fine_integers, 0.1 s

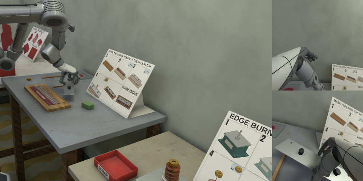R 624 -51 56, 6 21 -98, 96 -29 0, 30, tips 14 16 125, 17 77 124, 7 49 67, -11 47 60. L 639 112 347, 41 -73 -55, -91 -31 -26, 104, tips 9 10 133, 25 -112 135, 7 -113 135, -11 -113 131. Camera 199 -1450 558, 51 79 -34, 86 -51 9
62383,-5084,5610,-24112,-17832,-2626,3021,1379,1642,12528,1687,7716,12387,676,4852,6748,-1078,4652,5984,63899,11227,34650,19301,-15944,12481,10370,877,987,13310,2491,-11247,13484,653,-11253,13532,-1135,-11320,13130

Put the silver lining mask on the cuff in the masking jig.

61390,-5326,6014,-25713,-15733,-2601,1542,1691,4375,11860,2138,5259,11285,676,4854,6740,-1074,4569,6049,63915,11230,34628,19297,-15952,12492,10370,877,987,13311,2492,-11248,13484,653,-11251,13532,-1135,-11320,13130
